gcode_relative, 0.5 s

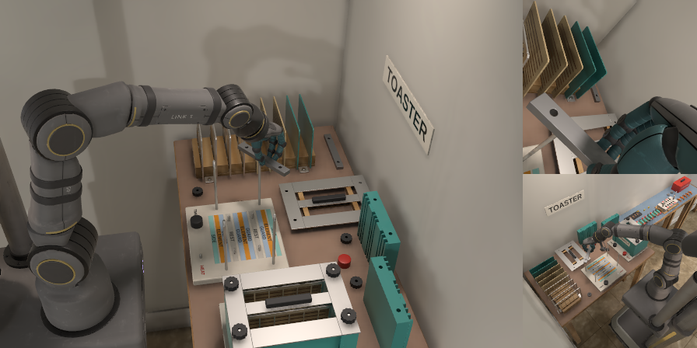R 461 197 195, 0 0 -100, 82 57 0, 13, tips 13 26 104, 17 52 105, 3 52 105. Base. Camera 275 -780 1009, 13 75 -65, 99 -17 0

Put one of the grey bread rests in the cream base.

G91 G1 X-26.0 Y-45.9 Z-72.0 A-0.1 B-0.3 C-27.3 S0.0
